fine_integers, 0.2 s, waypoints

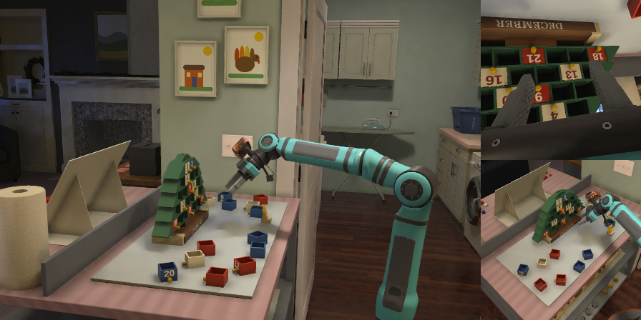R 659 -47 194, 60 38 -70, -53 85 -1, 63. Base. Camera 71 1576 638, 31 -93 -19, -95 -32 2
65875,-4662,19442,-6571,22722,2679,6283,0,0,0

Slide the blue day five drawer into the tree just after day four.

59342,-3712,14736,-9166,22114,3816,6283,-6,24,0
